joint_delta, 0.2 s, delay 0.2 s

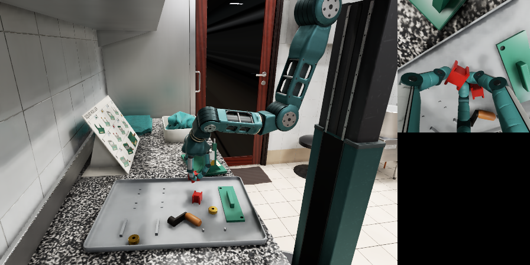R joints -6 8 91 -38 -86 -110, 452 -31 910, 0 0 -100, -41 91 0, 21, tips 0 -33 153, 10 6 152, -10 6 153. Torso joints 832. Base. Camera 590 752 1358, -17 -93 -33, -98 18 1

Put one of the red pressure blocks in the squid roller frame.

R505503534497471475486t500523491i495497497m505497498 B500500500
